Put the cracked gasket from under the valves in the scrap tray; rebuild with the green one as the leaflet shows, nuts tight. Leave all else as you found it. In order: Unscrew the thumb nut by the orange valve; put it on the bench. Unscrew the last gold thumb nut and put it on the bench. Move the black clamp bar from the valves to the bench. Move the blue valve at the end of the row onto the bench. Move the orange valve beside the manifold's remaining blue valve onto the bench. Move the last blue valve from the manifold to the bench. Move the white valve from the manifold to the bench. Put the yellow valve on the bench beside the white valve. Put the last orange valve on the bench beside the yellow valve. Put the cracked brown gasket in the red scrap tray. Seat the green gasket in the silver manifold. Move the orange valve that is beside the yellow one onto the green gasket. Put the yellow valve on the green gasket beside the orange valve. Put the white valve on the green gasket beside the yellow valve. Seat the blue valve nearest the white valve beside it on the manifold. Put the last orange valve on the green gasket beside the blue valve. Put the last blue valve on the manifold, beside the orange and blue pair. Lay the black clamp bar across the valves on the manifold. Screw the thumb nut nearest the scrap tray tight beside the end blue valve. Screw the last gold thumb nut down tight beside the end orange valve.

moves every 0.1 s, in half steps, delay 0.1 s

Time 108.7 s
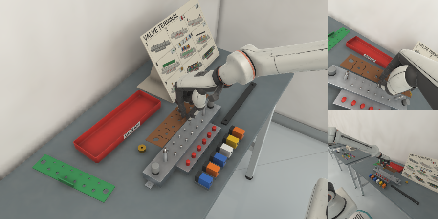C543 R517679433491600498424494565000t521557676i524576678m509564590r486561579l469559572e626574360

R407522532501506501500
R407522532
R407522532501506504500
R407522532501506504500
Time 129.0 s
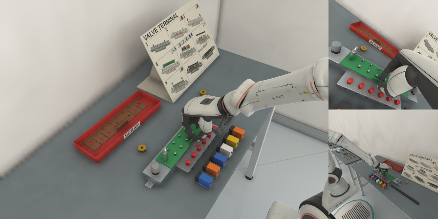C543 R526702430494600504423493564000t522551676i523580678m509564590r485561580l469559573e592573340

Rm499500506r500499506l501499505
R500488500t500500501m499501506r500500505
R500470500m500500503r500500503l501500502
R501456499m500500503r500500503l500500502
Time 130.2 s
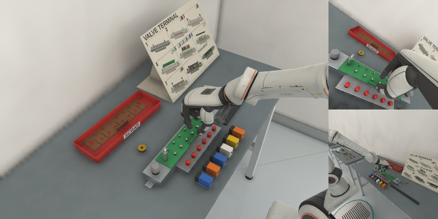C543 R526692430495600504423493564006t522546677i522586678m509562605r486557594l470555584e595573333

B485476500
B478465499
B472456499
B469451499
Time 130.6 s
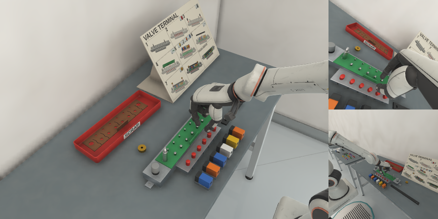C543 R535692435495600504423493564006t522546677i522586678m509562605r486557594l470555584e605573338

B469451500
B471454500
B475461499
B482471499
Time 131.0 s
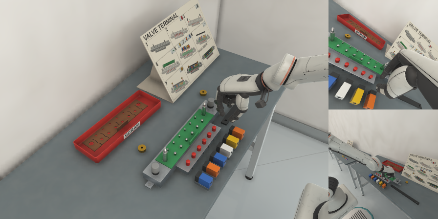C543 R558692447495600504424493564006t522546677i522586678m509562605r486557594l470555584e627573349

B489483500
hold
hold
hold
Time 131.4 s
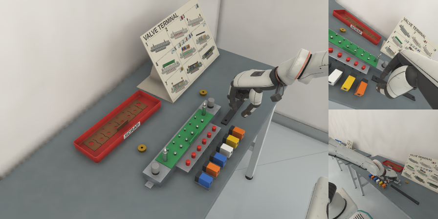C543 R568692451494600504424493564006t522546677i522586678m509562605r486557594l470555584e636573354

hold
hold
hold
R499504490499498499500t500498500i500502500
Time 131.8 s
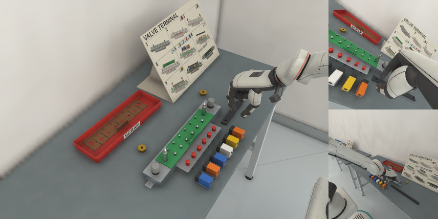C543 R567692451495600504424493564006t522546677i522586678m509562605r486557594l470555584e636573353

R497512476497494497500t500493500i499508500
R494520462497490494500t500487500i499513500
R493524454496488493500t500484500i499517500
R492520459495490494500t500482500i500518500
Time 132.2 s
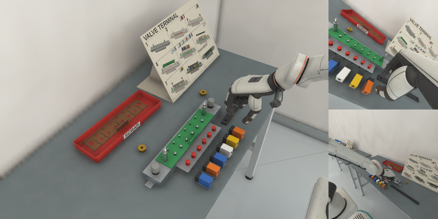C543 R566696445498600502420497560021t522537677i522596678m509562605r486557594l470555584e636573353

R495514472497494497500
R498506486
hold
hold
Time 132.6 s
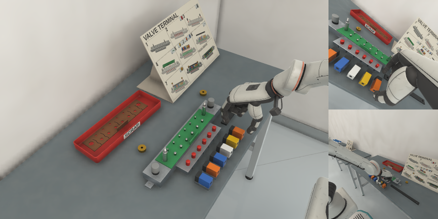C543 R565698440500600501418499557043t521522677i522611678m509562605r486557594l470555584e637573352

hold
R501518499499500499500
R501536499
R500540500497500500500
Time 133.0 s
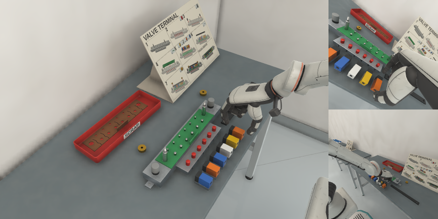C543 R565701439500600500418500557043t521522677i522611678m509562605r486557594l470555584e636573353

R500532500
R500518500
hold
hold
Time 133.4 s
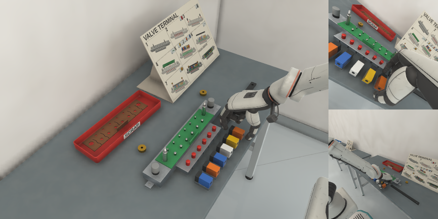C543 R565707439500600499418501557043t521522677i522611678m509562605r486557594l470555584e633573359

hold
Rt500506500i500498500
Rt500508500i500495500
hold
Rt500505500i500496500
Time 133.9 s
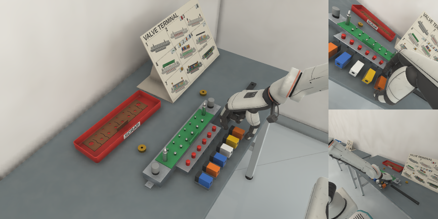C543 R565707439500600499418501557038t521527677i522609678m509562605r486557594l470555584e633573359

Rt500505500i500496500
Ri500496500
Rt500505499i500496500
Rt500501499i499500500
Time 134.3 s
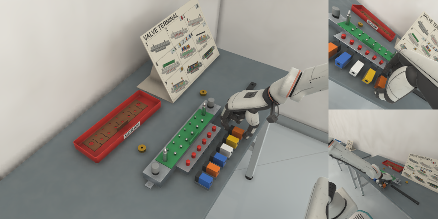C543 R565707439500600499418501557030t521532677i522604678m509562605r486557594l470555584e633573359

Rt501509498i501492499m500500498r500500498l500500499
Rt502518496i502483496m500499495r500500496l501500496
R501496499t502523495i503476495r500500496
R500478500m500500495r500500496l501501496
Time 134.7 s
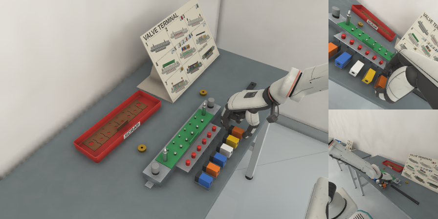C543 R565707439500600499418501557027t522534676i522603678m509562603r486557592l470555583e633573359

R500454500t501523495m500500495r500500496l501501496
R499436501r500501496
R491432505t502523494m500500496r500501496l500501497
R461448517m500500496r500501496l500501497
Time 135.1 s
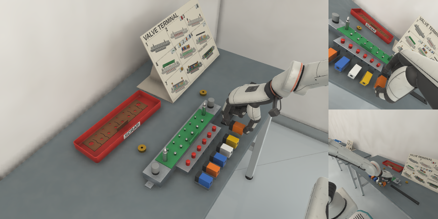C543 R565698439500600500418500557026t521535676i522602678m509561596r486557587l470556578e636573353

R431468531
R411486539500500500500m500501496r500501496l500501497
R403492543
R404496540
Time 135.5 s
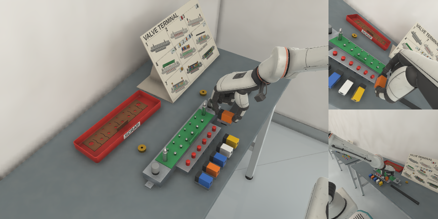C543 R552691445501600499418501557026t521535676i522602678m509562592r486558583l470558574e633573358

R408498539m500502498r499502498l500501499
R435510527
R464518514
R488512505
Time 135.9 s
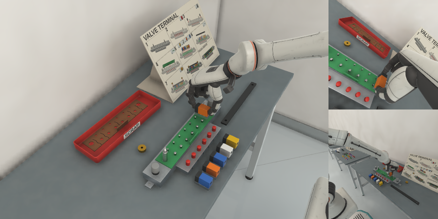C543 R534692453502600499418502557027t521535676i522602678m509564589r486560580l469559572e622576371

hold
R501498499
hold
hold
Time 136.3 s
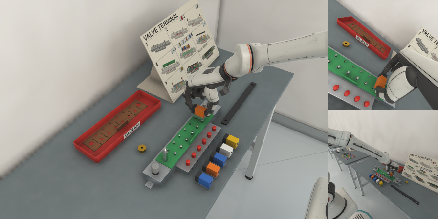C543 R532693454500600500418501557027t521535676i522602678m509564589r486560580l469559572e620577372

R503504497
R504510496
R503514497
R501514499
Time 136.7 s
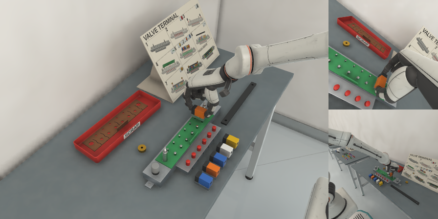C543 R532695454500600500418500557027t521535676i522602678m509564589r486560580l469559572e620577372

R501514499
R501514499
R501508499
hold
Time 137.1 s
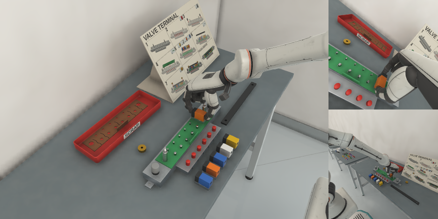C543 R532698454500600500418501557027t521535676i522602678m509564589r486560580l469559572e619577374

hold
Rt502517496i502483496r500501499
Rt501506499i501494499r500501500
Rt500499500i500501500r500499500
Rt500499500i500501500r500499500
Rt500498500i500502500
R501500499t500498500i500502500
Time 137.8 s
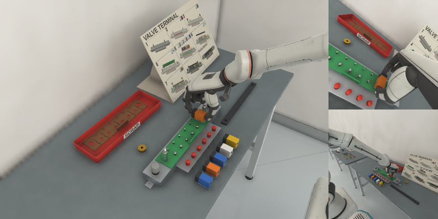C543 R532698454500600500418500557031t521533676i522604678m509564589r486559580l469559572e619577374

Rt500493500i500505500m500499503r500500502l500499502
Rt500490500i500508500m500499508r500497504
Ri499506500m500499508r500498508l501497507
Ri499502500m500500509r500499506l501498505
R501496499m500499508r500500504l502497505
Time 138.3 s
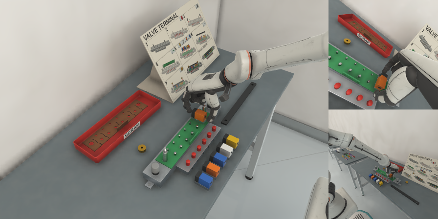C543 R532698454500600500418500557043t521524676i522612678m509563596r486557584l469557575e619577374

R501480499i500499500m500499507r500500503l501498504
R503464497r500500503
R513456488m500500502r500500503l500500503
R529462473r500500503
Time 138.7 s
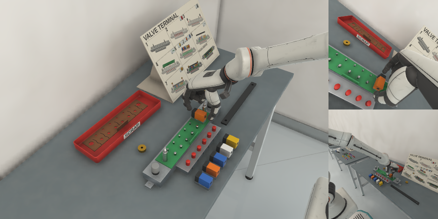C543 R532695454500600500418500557043t521522676i521611678m509562604r486557590l470554582e620576372

R551474455r500500503l500501502
R566492442
R572500434
R572506434
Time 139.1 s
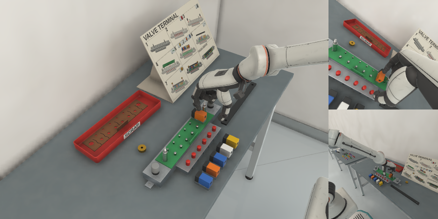C543 R542689445499600500418499557043t521522676i521611678m509562605r486557593l469555584e630574361

R569518436
R560532447499498499500
R538542468
R518542487
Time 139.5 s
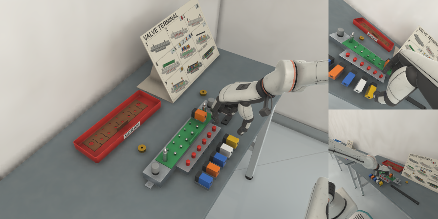C543 R556693431499600501418498557043t521522676i521611678m509562605r486557594l469555584e641574347

R506526497
hold
R500500500
hold
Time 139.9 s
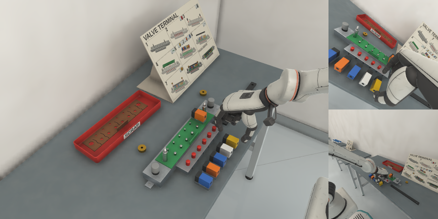C543 R558698430499600500418499557043t521522676i521611678m509562605r486557594l469555584e640573349

R500502500
R500518500
R500534500499502499500
R500540500
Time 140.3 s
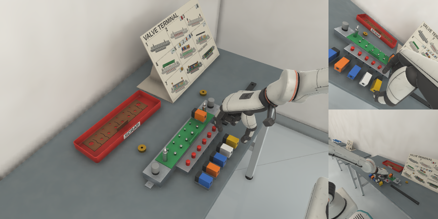C543 R558700430500600500418500557043t521522676i521611678m509562605r486557594l469555584e639573350

R501532499
R503518500
hold
R500498500
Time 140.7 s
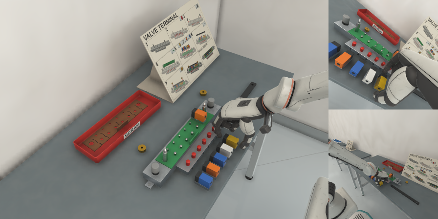C543 R558707430501600499418501557043t521522676i521611678m509562605r486557594l469555584e635573355

hold
hold
hold
Rt500506500i500495500
hold
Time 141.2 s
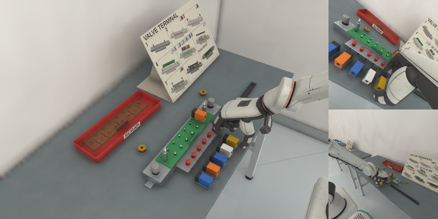C543 R558707430500600500418501557043t521522676i521611678m509562605r486557594l469555584e635573355

Ri500495500
Rt500504500i500495500
Rt500504500i500495500
Rt500504500i500495500
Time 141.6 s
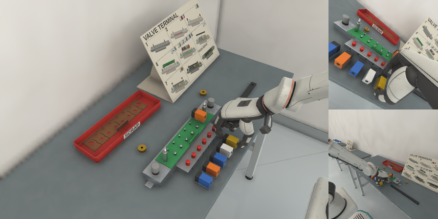C543 R558707430500600500418501557033t521529676i521604678m509562605r486557594l469555584e635573355

Rt500504500i500495500
Rt500499500i500499500
Rt501507499i501492499m500500499r500500499l501500499
Rt501516496i502483496m500499495r500500496l501501497
Rt502524494i503477494l501501496
Rm500500495r500500496l501501496
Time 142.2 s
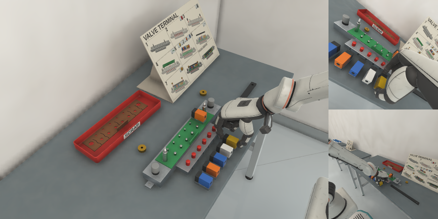C543 R558707430500600500418501557028t522532676i522600678m509562602r486557591l470556582e635573355

R500488500t502524495i503477494m500500495r500500496l501501496
R500468500r500500496
R499446501m500500496r500501496l500501497
R499428501m500500496r500501496l500501497
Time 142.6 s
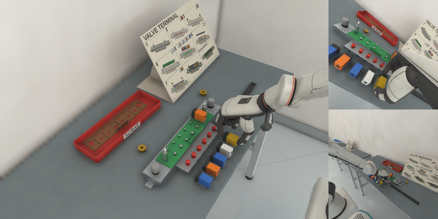C543 R558702430500600500418500557027t522533676i522600678m509562596r486557586l470557578e637573353

R480434511
R449454525m500500496r499501496l500501497
R422480536
R409494546m500501497r499501497l500501498
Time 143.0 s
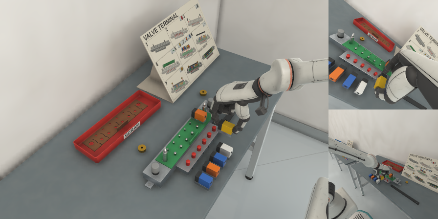C543 R551691433500600500418501558027t522533676i522600678m509562591r486558582l470558574e639573350

R407498550
R410498550m500502499r500502499l500501499
R429504541
R454514526
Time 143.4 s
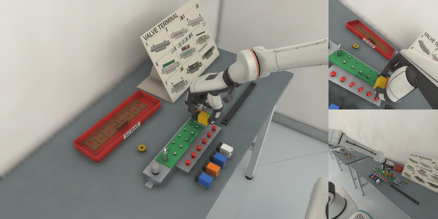C543 R531691444502600499418502557028t522533676i522600678m509563589r486559580l469560572e625574365

R478516512
hold
hold
hold
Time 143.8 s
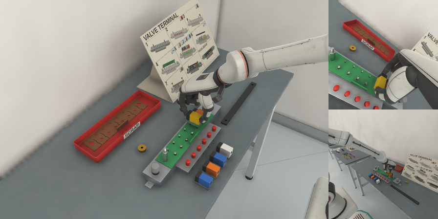C543 R527693446501600499418501557028t522533676i522600678m509564589r486560580l469560572e620576370

hold
R503506500501500501500
R503512500
R503514500
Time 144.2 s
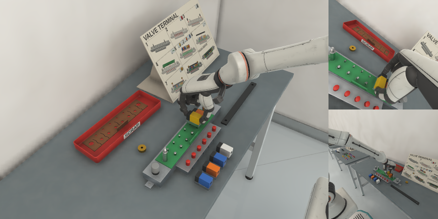C543 R527694446500600500418500557028t522533676i522600678m509564589r486560580l469560572e620576370

R501512501
R501514499
R501512499
R501506499
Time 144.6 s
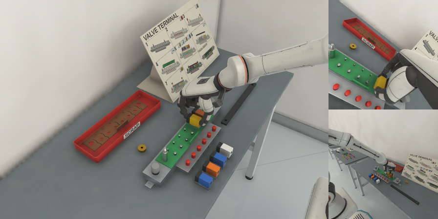C543 R527698447500600500418500557028t522533676i522600678m509564589r486560580l469560572e619577371

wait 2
Rt501512498i501488498
Rt500499500i500499500
Ri500501500
Rt500499500i500501500
Rt500498500i500502500
Rt500497500i500502500
Rt500491500i500509500m500499506r500500504l501497503
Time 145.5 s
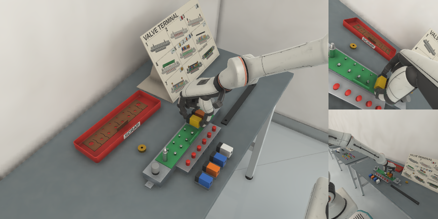C543 R527698447500600500418500557032t522530676i522602678m509564589r486560580l469560572e618577371

Rm500499508r500498505l500498504
Ri500506500m500499508r500496506l501497508
Rm499500508r500498508l500499505
Rm499499508
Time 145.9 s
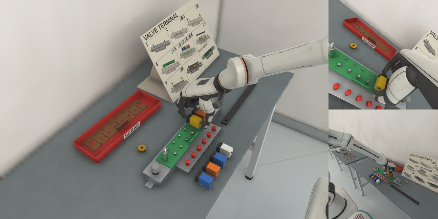C543 R527698447500600500418500557044t521522676i522611678m509563597r486558585l469557577e618577371

Rr500501505l501500502
R503490500r500500503l501500502
R503472500m500500501r500500503l501500502
R509458492l500500503
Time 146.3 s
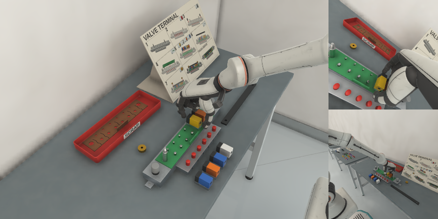C543 R527698447500600500418500557044t522521676i522611678m508562605r486557592l470556581e619577371

R519456480
R537468460
R555484441l501499501
R567496428
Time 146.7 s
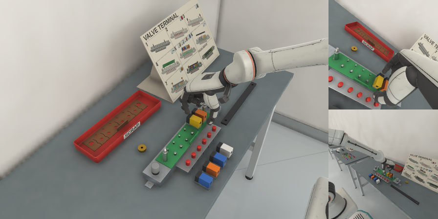C543 R531690442500600500418500557044t522521676i522611678m508562605r486557594l469556584e625574364

R570502425499498499500
R565510429
R561526436499498499500
R546538452
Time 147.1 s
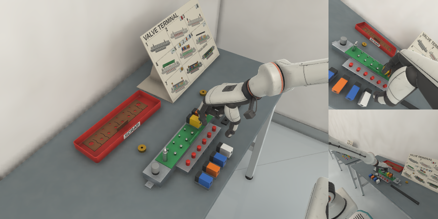C543 R545690427499600501418499557044t522521676i522611678m508562605r486557594l470555585e640573350

R525542474
R509532492
R501518499
hold
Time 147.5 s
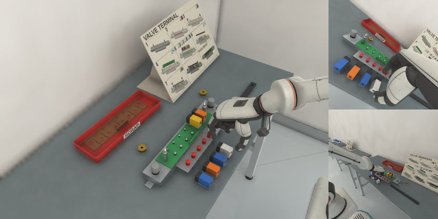C543 R552698420500600501418499557044t522521676i522611678m508562605r486557594l470555585e643574347

hold
R503498500
hold
hold
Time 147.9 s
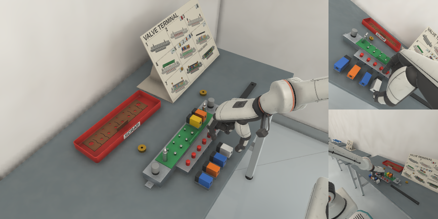C543 R552698420500600500418500557044t522521676i522611678m508562605r486557594l470555585e643574347

R500518500
R500534500499502501500
R501538499
R501530499
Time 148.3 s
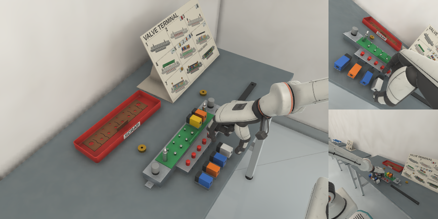C543 R552702420500600500418500557044t522521676i522611678m508562605r486557594l470555585e640573350

R500518500
hold
hold
hold
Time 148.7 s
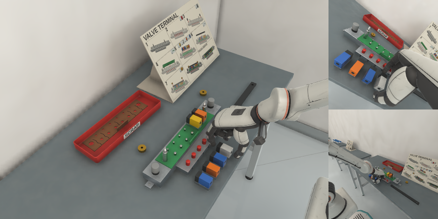C543 R552707420500600500418500557044t522521676i522611678m508562605r486557594l470555585e637573352

Rt500506500i500495500
hold
Ri500495500
Rt500504500i500495500
